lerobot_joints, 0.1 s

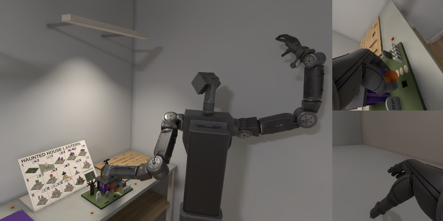R joints 38 109 58 85 128 -60 -17, 125 -361 960, 96 28 -6, -8 45 89, 81, tips 13 -10 103, 18 89 104, 3 90 105, -11 90 102, -24 88 86. L joints -57 1 69 95 96 -67 -103, -19 515 60, 9 19 -98, -98 20 -5, 15, tips 13 -20 105, 13 -59 106, 5 -37 56, -9 -35 50, -18 -34 45. Torso joints 856. Base. Camera -1123 108 818, 97 11 -21, 12 -99 6
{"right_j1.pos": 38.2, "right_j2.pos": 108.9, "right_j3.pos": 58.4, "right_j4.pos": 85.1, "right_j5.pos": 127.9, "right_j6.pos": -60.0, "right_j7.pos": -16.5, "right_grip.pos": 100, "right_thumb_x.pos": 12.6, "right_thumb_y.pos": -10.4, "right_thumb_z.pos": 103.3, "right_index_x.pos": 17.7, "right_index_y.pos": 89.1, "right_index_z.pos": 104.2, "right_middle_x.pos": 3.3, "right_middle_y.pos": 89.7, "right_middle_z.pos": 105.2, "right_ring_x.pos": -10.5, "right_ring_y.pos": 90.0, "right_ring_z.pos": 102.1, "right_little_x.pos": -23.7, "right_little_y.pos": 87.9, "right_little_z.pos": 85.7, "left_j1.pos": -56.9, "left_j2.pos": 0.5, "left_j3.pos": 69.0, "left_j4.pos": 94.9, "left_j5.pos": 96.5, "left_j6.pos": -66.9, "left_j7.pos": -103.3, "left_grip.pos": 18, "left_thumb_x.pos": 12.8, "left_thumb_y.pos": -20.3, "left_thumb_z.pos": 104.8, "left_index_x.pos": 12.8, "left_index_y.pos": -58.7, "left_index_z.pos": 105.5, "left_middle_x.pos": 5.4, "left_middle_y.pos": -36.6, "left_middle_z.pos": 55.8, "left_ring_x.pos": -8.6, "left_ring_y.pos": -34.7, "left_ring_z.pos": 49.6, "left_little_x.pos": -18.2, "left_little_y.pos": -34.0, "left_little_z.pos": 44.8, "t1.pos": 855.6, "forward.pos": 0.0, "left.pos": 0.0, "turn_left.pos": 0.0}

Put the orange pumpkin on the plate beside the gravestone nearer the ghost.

{"right_j1.pos": 38.2, "right_j2.pos": 108.8, "right_j3.pos": 58.4, "right_j4.pos": 85.2, "right_j5.pos": 127.9, "right_j6.pos": -60.0, "right_j7.pos": -16.5, "right_grip.pos": 100, "right_thumb_x.pos": 12.5, "right_thumb_y.pos": -10.3, "right_thumb_z.pos": 103.3, "right_index_x.pos": 17.8, "right_index_y.pos": 89.0, "right_index_z.pos": 104.3, "right_middle_x.pos": 3.3, "right_middle_y.pos": 89.6, "right_middle_z.pos": 105.3, "right_ring_x.pos": -10.6, "right_ring_y.pos": 89.9, "right_ring_z.pos": 102.2, "right_little_x.pos": -23.7, "right_little_y.pos": 87.8, "right_little_z.pos": 85.8, "left_j1.pos": -55.4, "left_j2.pos": 1.5, "left_j3.pos": 68.5, "left_j4.pos": 90.6, "left_j5.pos": 96.0, "left_j6.pos": -66.7, "left_j7.pos": -106.3, "left_grip.pos": 0, "left_thumb_x.pos": 12.7, "left_thumb_y.pos": -27.0, "left_thumb_z.pos": 103.7, "left_index_x.pos": 13.6, "left_index_y.pos": -52.5, "left_index_z.pos": 103.5, "left_middle_x.pos": 5.4, "left_middle_y.pos": -36.6, "left_middle_z.pos": 55.7, "left_ring_x.pos": -8.7, "left_ring_y.pos": -34.8, "left_ring_z.pos": 49.1, "left_little_x.pos": -17.8, "left_little_y.pos": -34.0, "left_little_z.pos": 44.8, "t1.pos": 855.6, "forward.pos": -0.1, "left.pos": 0.3, "turn_left.pos": 0.0}
